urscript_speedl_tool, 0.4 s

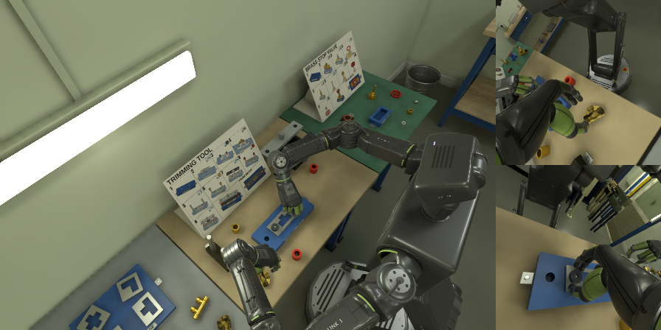R 114 1083 603, 1 100 -2, 40 -2 -92, 36, tips 15 21 124, 24 73 125, 6 72 125, -10 41 66, -22 39 59. L -8 1052 343, -13 99 -5, -92 -14 -38, 43, tips 15 -18 124, 24 -75 125, 6 -76 125, -10 -40 66, -21 -39 59. Base. Camera 1143, -5 79 60, 100 6 0

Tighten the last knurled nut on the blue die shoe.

speedl(in_tool([0.001, -0.006, -0.002, 0.00, -0.01, -2.15]), a=5) # right
rq_move(159) # right
set_thumb([0.000, 0.000, 0.000]) # right
set_index([0.000, 0.000, 0.000]) # right
set_middle([0.000, 0.000, 0.000]) # right
set_ring([0.000, 0.000, 0.000]) # right
set_little([0.000, 0.000, 0.000]) # right
speedl(in_tool([0.000, 0.001, 0.000, 0.00, 0.00, 0.00]), a=5) # left
rq_move(142) # left
set_thumb([0.000, 0.000, 0.000]) # left
set_index([0.000, 0.000, 0.000]) # left
set_middle([0.000, 0.000, 0.000]) # left
set_ring([0.000, 0.000, 0.000]) # left
set_little([0.000, 0.000, 0.000]) # left
set_base([0.000, 0.000, 0.000])
